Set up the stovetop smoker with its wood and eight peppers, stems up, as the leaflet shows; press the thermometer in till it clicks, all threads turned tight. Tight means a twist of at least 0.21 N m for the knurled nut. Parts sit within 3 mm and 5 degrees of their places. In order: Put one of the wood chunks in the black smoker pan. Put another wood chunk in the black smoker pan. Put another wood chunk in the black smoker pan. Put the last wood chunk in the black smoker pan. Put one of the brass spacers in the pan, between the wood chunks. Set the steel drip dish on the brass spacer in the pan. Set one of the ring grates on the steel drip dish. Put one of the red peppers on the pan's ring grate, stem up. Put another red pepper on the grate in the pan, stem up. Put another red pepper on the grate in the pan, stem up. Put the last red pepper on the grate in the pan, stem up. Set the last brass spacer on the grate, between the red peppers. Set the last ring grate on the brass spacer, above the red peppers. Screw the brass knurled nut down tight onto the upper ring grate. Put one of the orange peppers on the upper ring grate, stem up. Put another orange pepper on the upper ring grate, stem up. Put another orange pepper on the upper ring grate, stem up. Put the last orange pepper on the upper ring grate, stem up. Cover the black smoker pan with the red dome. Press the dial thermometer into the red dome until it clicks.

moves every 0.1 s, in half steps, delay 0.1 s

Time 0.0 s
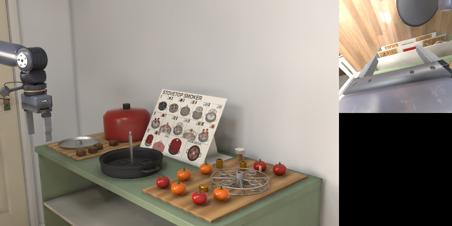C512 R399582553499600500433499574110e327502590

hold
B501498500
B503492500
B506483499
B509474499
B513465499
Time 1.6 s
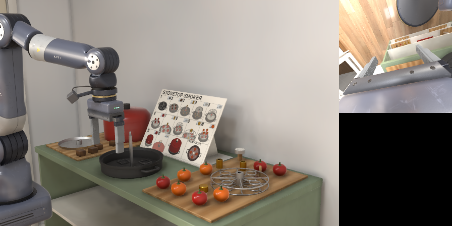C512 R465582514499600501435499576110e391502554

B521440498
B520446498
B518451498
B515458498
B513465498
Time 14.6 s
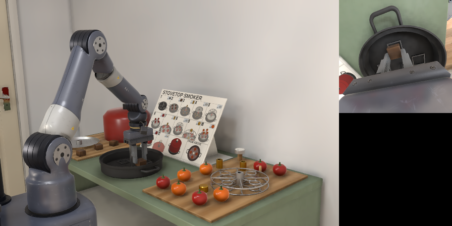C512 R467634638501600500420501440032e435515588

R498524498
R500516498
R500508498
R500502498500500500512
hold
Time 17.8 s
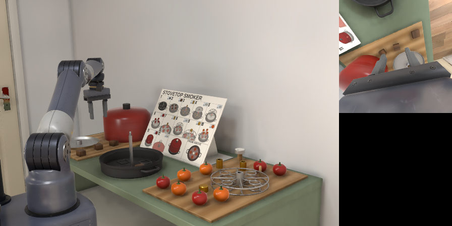C512 R415608708501600499418500442054e411548624

R486582521
R493580509
R498574502
R500554498
R500534498
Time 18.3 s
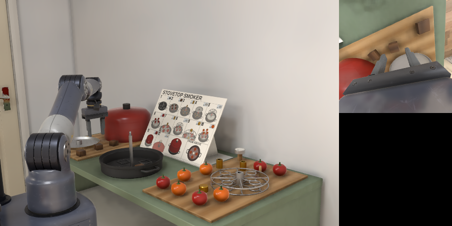C512 R413628711501600499418500442054e410556628

R500516498
hold
hold
hold
hold
R504514500
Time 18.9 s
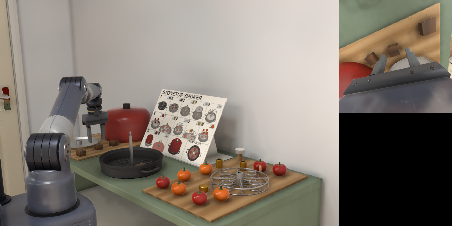C512 R413631712501600500418500442054e410557628

R508530503
R508534503
R504526500
R500514498
hold
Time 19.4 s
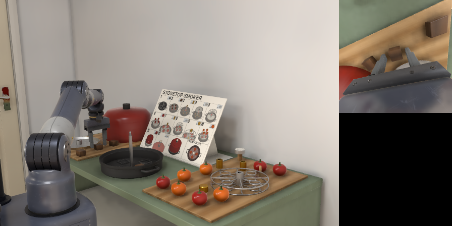C512 R414638712501600500418500442054e411561630

hold
R500498496502500502472
hold
R500498498500500500500
R498498498
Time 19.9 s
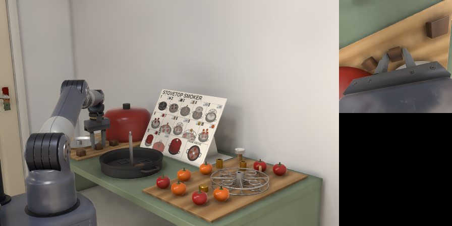C512 R414638712500600500418500442033e411560630

hold
hold
R500498498500500500493
R500498498500500500504
hold
hold
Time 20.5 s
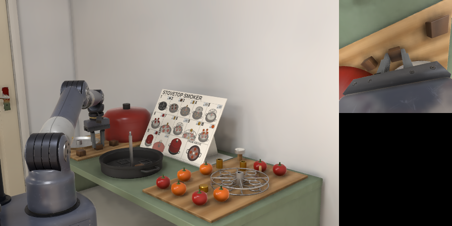C512 R414638712500600500418500442032e411561630

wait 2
R500484496
R502470496
R509456491500494500500
R518450480500486500500
R540448459500468500500
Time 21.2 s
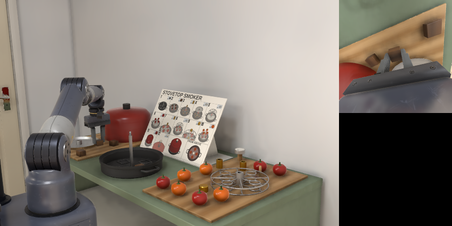C512 R416630711500600500421500438032e412555627

R564456440500450500500
R579468427500436500500
R586478419500430498500
R586486417498430498500
R588488418498430498500
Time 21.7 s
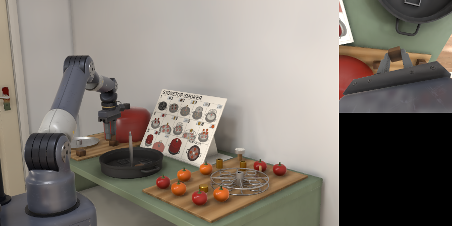C512 R439622689500600500474500403032e422534614

R588490418500430498500
R588490418500428500500
R586490417498428500500
R584494419498430498500
R575502428500438498500
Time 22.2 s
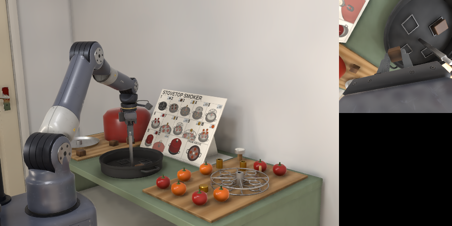C512 R460620670500600500533500406032e431523600

R566510438500448498500
R546522458500464498500
R526532474498478500500
R511534487498490500500
R502528496
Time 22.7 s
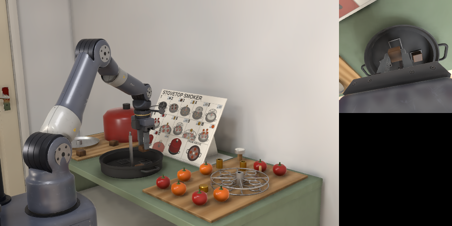C512 R471627660500600499560500420032e437523597

R498514498
hold
hold
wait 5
R502516500
R504534502502498500500
